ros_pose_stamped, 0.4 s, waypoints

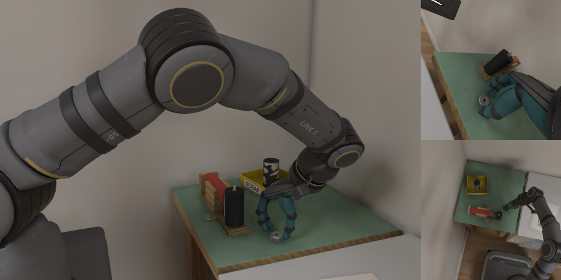R 482 114 21, 0 0 -100, -37 93 0, 32, tips 13 17 104, 20 62 105, 6 62 105. Base. Camera 166 -474 388, 30 91 -28, 95 -31 -2
pose: {position: {x: 0.4825, y: 0.1143, z: 0.0212}, orientation: {x: 0.190, y: -0.982, z: 0.002, w: 0.002}}
gripper: {position: 0.0320}
thumb: {thumb_x: 0.0128, thumb_y: 0.0170, thumb_z: 0.1043}
index: {index_x: 0.0198, index_y: 0.0617, index_z: 0.1052}
middle: {middle_x: 0.0056, middle_y: 0.0616, middle_z: 0.1049}
base: {forward: 0.0000, left: 0.0000, turn_left: 0.000}

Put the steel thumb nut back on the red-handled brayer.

pose: {position: {x: 0.4825, y: 0.1141, z: 0.0122}, orientation: {x: 0.189, y: -0.982, z: 0.002, w: 0.002}}
gripper: {position: 0.0319}
thumb: {thumb_x: 0.0129, thumb_y: 0.0180, thumb_z: 0.1043}
index: {index_x: 0.0198, index_y: 0.0615, index_z: 0.1051}
middle: {middle_x: 0.0056, middle_y: 0.0611, middle_z: 0.1049}
